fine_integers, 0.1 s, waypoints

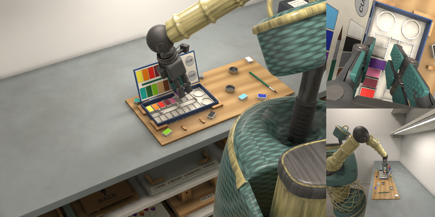R 616 105 829, 10 -33 -94, -96 -27 0, 29. Camera -638 466 1827, 75 -18 -64, -23 -97 -1
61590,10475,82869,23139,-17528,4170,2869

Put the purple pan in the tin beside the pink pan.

61700,10493,81851,23136,-17529,4172,1999
